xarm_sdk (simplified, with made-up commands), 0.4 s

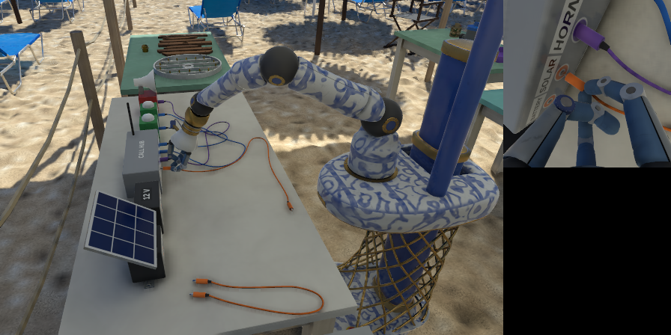R 649 -246 45, 45 -3 -89, -89 6 -45, 13, tips 0 28 102, 7 1 140, -8 1 141. Base. Camera 637 849 735, -20 -82 -54, -97 23 1
arm.set_servo_cartesian([649.3, -245.8, 44.7, -153.0, -0.3, -93.7])
arm.set_gripper_position(78)
arm.move_thumb(0.0, 28.0, 101.7)
arm.move_index(7.4, 0.7, 140.2)
arm.move_middle(-8.0, 1.2, 140.7)
base.move(0.0, 0.0, 0.0)

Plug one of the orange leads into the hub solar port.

arm.set_servo_cartesian([653.1, -245.5, 46.7, -152.8, -0.3, -93.7])
arm.set_gripper_position(61)
arm.move_thumb(0.0, 28.2, 102.1)
arm.move_index(-5.5, -0.8, 133.1)
arm.move_middle(5.8, -0.9, 132.7)
